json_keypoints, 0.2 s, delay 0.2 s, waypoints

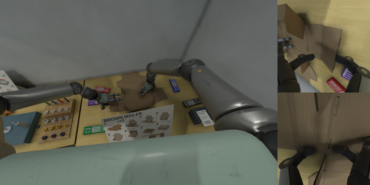R 611 -152 783, 1 -2 -100, -36 93 -2, 43, tips 0 -32 129, 23 103 129, 0 29 129, -23 103 129. L 495 183 835, 11 -47 -88, -15 86 -48, 51, tips 0 38 129, 23 -102 129, 0 -30 130, -23 -102 129. Base. Head -6 57. Camera 119 -2 1538, 54 -6 -84, -10 -100 0
{"right": {"points": [609.3, -149.8, 902.8, 622.5, -181.9, 783.7, 599.8, -122.7, 782.1], "thumb": [0.0, -32.4, 129.3], "index": [23.0, 103.2, 128.6], "middle": [0.0, 28.8, 129.5], "ring": [-23.0, 103.0, 128.8]}, "left": {"points": [482.5, 239.6, 940.0, 490.1, 213.6, 817.9, 500.4, 152.4, 852.1], "thumb": [0.0, 38.4, 129.1], "index": [23.0, -102.4, 128.9], "middle": [0.0, -30.2, 130.4], "ring": [-23.0, -102.4, 129.3]}, "base": [0.0, 0.0, 0.000], "head": [-0.097, 0.993]}

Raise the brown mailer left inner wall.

{"right": {"points": [606.9, -146.7, 889.2, 623.2, -189.5, 770.7, 593.7, -111.3, 767.9], "thumb": [0.0, -33.4, 131.2], "index": [23.0, 101.5, 130.3], "middle": [0.0, 46.8, 137.7], "ring": [-23.0, 101.9, 129.9]}, "left": {"points": [481.1, 217.8, 934.9, 498.4, 165.2, 827.2, 501.4, 139.0, 845.2], "thumb": [0.0, 19.8, 125.7], "index": [23.0, -96.1, 134.3], "middle": [0.0, -8.3, 122.4], "ring": [-23.0, -95.4, 135.1]}, "base": [0.1, -0.5, -0.002]}
